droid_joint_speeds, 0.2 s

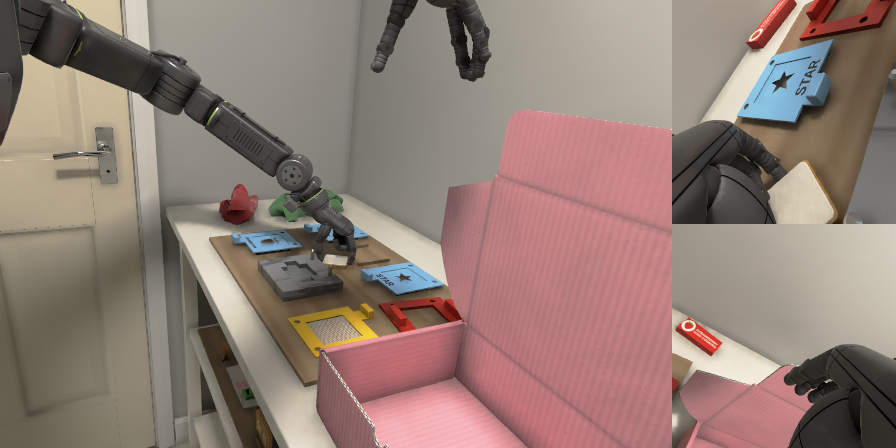R joints 124 14 -110 87 88 -69 74, 575 8 1271, 0 0 -100, 100 0 0, 81, tips 13 -10 103, 18 89 104, 3 90 105, -11 90 102, -24 88 86. L joints 60 59 -93 71 85 -21 -2, 566 391 881, 0 0 -100, -97 26 0, 32, tips 12 -8 105, 12 -70 105, 6 -37 62, -8 -34 55, -18 -33 50. Torso joints 849. Base. Camera 405 -477 1262, 17 93 -33, 99 -15 7

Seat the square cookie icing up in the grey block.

[0.00, 0.00, 0.00, 0.00, 0.00, 0.00, 0.00, 0.00, 0.000, 0.000, 0.000, 0.000, 0.000, 0.000, 0.000, 0.000, 0.000, 0.000, 0.000, 0.000, 0.000, 0.000, 0.000, 0.03, 0.03, 0.00, 0.05, -0.04, -0.03, 0.05, 0.79, 0.001, -0.007, -0.005, 0.001, 0.007, -0.005, 0.000, 0.000, 0.000, 0.000, 0.000, -0.007, 0.005, 0.000, 0.000, 0.000, 0.000, 0.000, 0.00]
